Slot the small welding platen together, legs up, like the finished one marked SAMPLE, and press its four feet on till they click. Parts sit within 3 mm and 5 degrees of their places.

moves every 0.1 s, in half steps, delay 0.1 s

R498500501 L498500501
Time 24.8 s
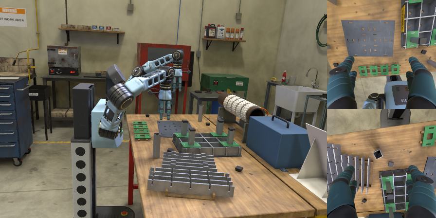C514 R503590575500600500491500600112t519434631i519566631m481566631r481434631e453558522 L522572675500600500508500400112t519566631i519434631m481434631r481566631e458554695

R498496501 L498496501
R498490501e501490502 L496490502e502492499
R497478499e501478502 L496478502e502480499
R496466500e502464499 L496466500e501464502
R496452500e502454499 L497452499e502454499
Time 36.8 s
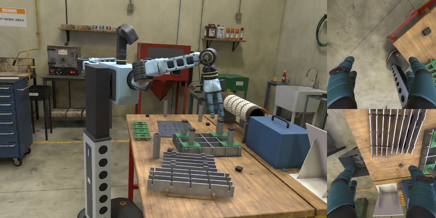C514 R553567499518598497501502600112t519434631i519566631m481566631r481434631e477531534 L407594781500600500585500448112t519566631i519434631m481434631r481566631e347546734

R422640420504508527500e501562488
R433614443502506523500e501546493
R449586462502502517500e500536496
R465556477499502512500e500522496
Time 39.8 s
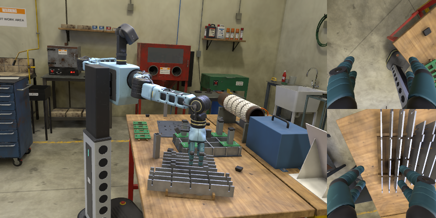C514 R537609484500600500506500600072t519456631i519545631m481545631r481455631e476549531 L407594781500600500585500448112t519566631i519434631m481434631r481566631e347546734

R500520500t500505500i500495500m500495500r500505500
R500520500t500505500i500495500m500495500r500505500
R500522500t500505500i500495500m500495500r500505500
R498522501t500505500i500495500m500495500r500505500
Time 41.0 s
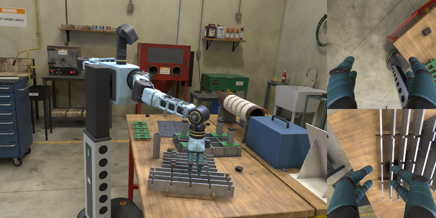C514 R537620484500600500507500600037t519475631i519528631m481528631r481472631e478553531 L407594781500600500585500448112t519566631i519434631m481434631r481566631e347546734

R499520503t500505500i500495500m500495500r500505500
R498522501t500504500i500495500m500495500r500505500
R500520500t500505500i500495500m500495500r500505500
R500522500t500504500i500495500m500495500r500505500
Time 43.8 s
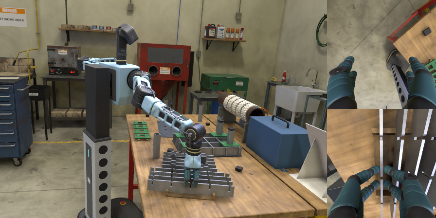C514 R534637484500600500505500600005t519490631i519511631m481511631r481489631e479560531 L407594781500600500585500448112t519566631i519434631m481434631r481566631e347546734

Rt500500499i500501500m500501500r500504500
Ri500501500m500501500r500502500
Rt500512494i500484492m500484492r500515492
Rt500522488i500469481m500469481r500529481
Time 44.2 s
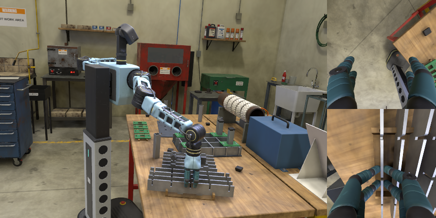C514 R534638484500600500505500600004t519491631i519511631m481511631r481491631e479560531 L407594781500600500585500448112t519566631i519434631m481434631r481566631e347546734

Rt500528482i500461470m500461470r500537470
hold
R498494501i500462471r500535472
R498480501t500526483
R499458503
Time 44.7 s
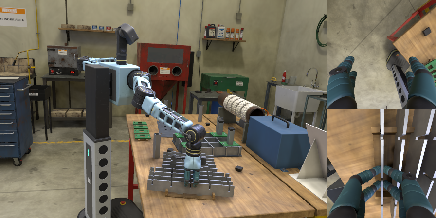C514 R534638484500600500505500600000t519494630i519508630m481508630r481494630e479560531 L407594781500600500585500448112t519566631i519434631m481434631r481566631e347546734

R501424506
R502398517500502500500
R506380541500508500500
R511380570500514500500
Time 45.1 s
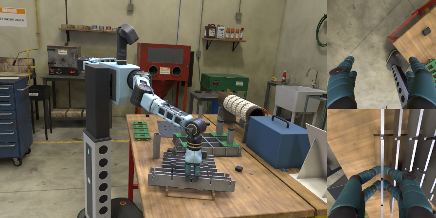C514 R535627485500600500505500600000t519494630i519508630m481508630r481494630e474554531 L407594781500600500585500448112t519566631i519434631m481434631r481566631e347546734

R517400600500520500500
R521422623500524500500
R521438636502528499500
R520444643502528499500
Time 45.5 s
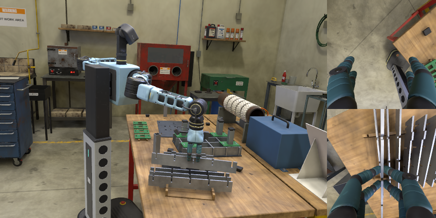C514 R537613497500600499514501599000t519494630i519508630m481508630r481494630e469548531 L407594781500600500585500448112t519566631i519434631m481434631r481566631e347546734

R516446645502530499500
R515448646503530501500
R510450646504530500500e498492501
R510450646504528500500
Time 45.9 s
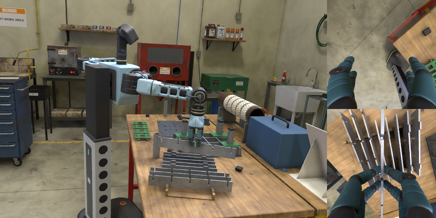C514 R540605520500600498530502595000t519494630i519508630m481508630r481494630e465544531 L407594781500600500585500448112t519566631i519434631m481434631r481566631e347546734

R506452646504528498500
R506454646502528499500
R503460649502530499500
R501466650503530501500
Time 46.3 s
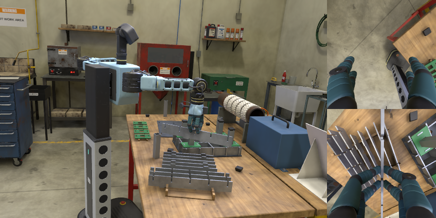C514 R542598543500600499545501589000t519494630i519508630m481508630r481494630e466543531 L407594781500600500585500448112t519566631i519434631m481434631r481566631e347545734

R497472652503530501500e557500499
R495476651503528501500e570504502
R493478652503528501500e582508505
R490480651503528501500e594510511
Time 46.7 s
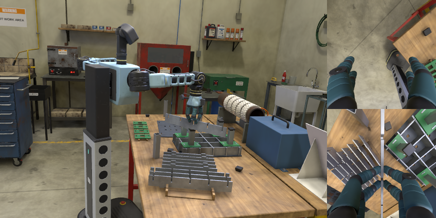C514 R542593567500600499559501581000t519494630i519508630m481508630r481494630e475542531 L407594781500600500585500448112t519566631i519434631m481434631r481566631e347546734

R489484652504530500500e604514519
R486488651504530498500
R484492652504530498500
R480494652502528499500
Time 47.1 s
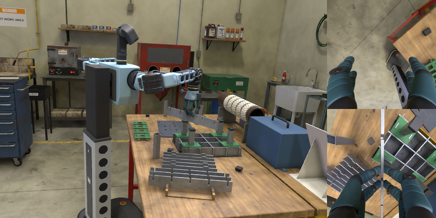C514 R541591590500600499571501570000t519494630i519508630m481508630r481494630e491543534 L407594781500600500585500448112t519566631i519434631m481434631r481566631e347546734

R478496653503528501500
R475496652503528501500
R475496652503530501500
R472496651502528499500e621544624 Le500502500
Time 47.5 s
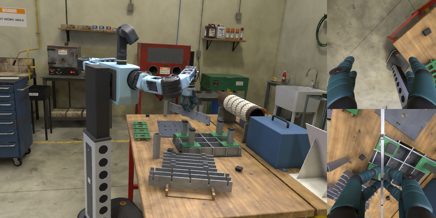C514 R538591614500600499581501558000t519494630i519508630m481508630r481494630e513549544 L407594781500600500585500448112t519566631i519434631m481434631r481566631e347546734

R470496650502528499500
R466494647502528499500
R464494646502528499500
R462494647504528498500e558502645
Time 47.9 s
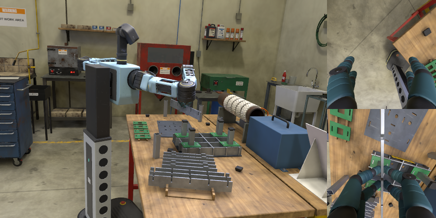C514 R535592638500600499589501545000t519494630i519508630m481508630r481494630e531556565 L408594781500600500585500448112t519566631i519434631m481434631r481566631e347546734

R462494647504526498500e543488650
R461496645504526498500e529472644
R460510639502526499500e516478639
R461530632502524499500e503490632
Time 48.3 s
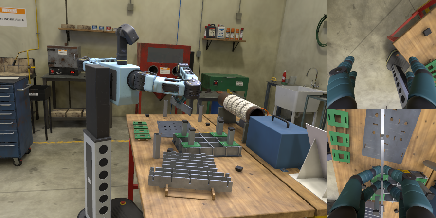C514 R529592662500600499595501531000t519494630i519508630m481508630r481494630e540556589 L407594781500600500585500448112t519566631i519434631m481434631r481566631e347547734

R465564612502522499500e496514606
R470592594504518498500e490532585
R474612579504516498500i500462470r500535473e485544571
R476620571504514498500e481548567
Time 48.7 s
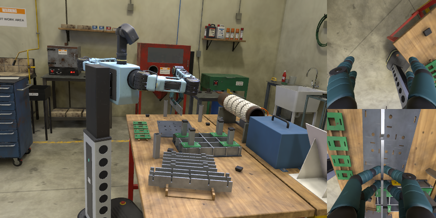C514 R523603684499600499599501517000t519494630i519508630m481508630r481494630e539558611 L407594782500600500585500448112t519566631i519434631m481434631r481566631e347546734

R479620563502512499500
R480614556502510499500
R484600541e475554541
R490582525504504498500
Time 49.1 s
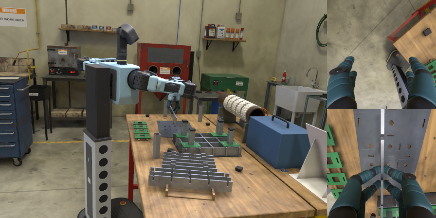C514 R520620693499600499599501511000t519494630i519508630m481508630r481494630e536565619 L407594781500600500585500448112t519566631i519434631m481434631r481566631e347546734

R494560512
R499544503
hold
R499510498
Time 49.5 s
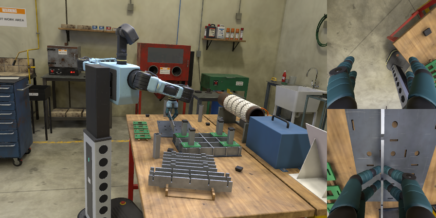C514 R519632697500600500600500509000t519494630i519508630m481508630r481494630e534571622 L407594781500600500585500448112t519566631i519434631m481434631r481566631e347546734

hold
hold
hold
hold
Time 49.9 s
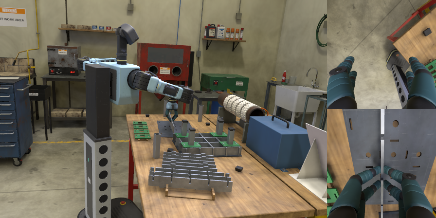C514 R519634697500600500600500509000t519494630i519508630m481508630r481494630e533572622 L407594781500600500585500448112t519566631i519434631m481434631r481566631e347546734

hold
hold
R499492494
hold
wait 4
